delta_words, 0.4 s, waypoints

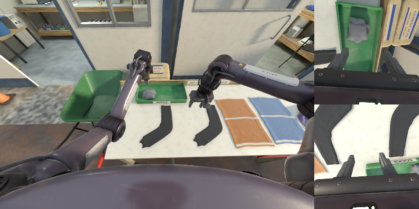R 233 524 364, 0 100 8, -100 0 3, 55. L -70 481 575, 0 92 40, -1 -40 92, 80. Base. Head 0 54. Camera 1569, 0 82 58, 100 0 0

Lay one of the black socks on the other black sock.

R left 19 down 19 away 16 tipaway 1 close 10 L left 1 down 26 near 56 tipnear 6 ccw 4 tipright 2 close 43 B500500500
